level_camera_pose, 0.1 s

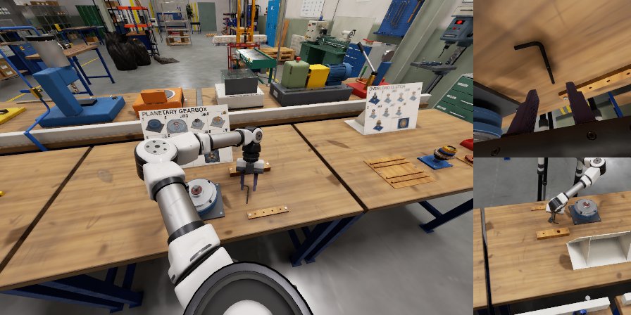R 50 551 407, -6 86 -50, 99 -1 -13, 40. Base. Camera 607, 0 68 73, 100 0 0
R512638352494586450599499487040 B500500500

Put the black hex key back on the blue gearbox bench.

R512630344494586450599499487040
